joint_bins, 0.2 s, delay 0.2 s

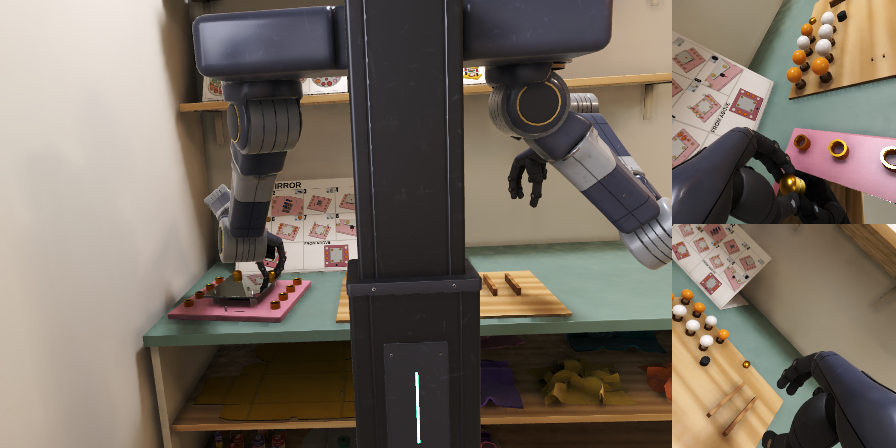R joints 89 45 -64 123 60 -85 -4, 417 -310 254, 14 4 -99, 96 26 14, 50, tips 15 14 124, 24 79 126, 6 79 125, -10 41 66, -22 39 60. L joints 30 43 -10 52 42 -85 -76, 575 318 57, -1 0 -100, -59 81 0, 17, tips 14 -30 124, 24 -62 125, 6 -61 125, -10 -41 59, -21 -40 54. Torso joints 620. Base. Camera -778 53 460, 98 6 -20, 5 -100 -6

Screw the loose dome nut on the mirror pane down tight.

128 128 128 128 128 128 128 133 128 128 128 128 128 128 128 128 128 128 128 128 128 128 128 125 139 126 110 129 123 109 60 128 129 128 128 126 128 128 126 128 128 128 128 128 128 128 128 128 128 128
